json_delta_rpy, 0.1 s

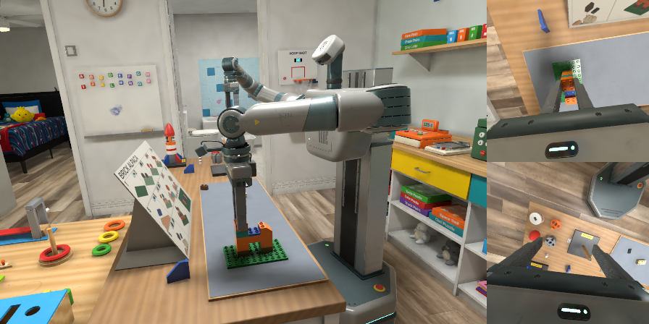R 362 -471 1050, 0 0 -100, 0 100 0, 128. L 646 423 872, 0 0 -100, -17 -99 0, 30. Base. Camera 859 1078 1224, -32 -91 -27, -94 34 -5

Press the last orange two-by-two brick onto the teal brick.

{"left": {"position": {"x": -0.1, "y": -0.3, "z": 1.3}, "grip": 0.00}}
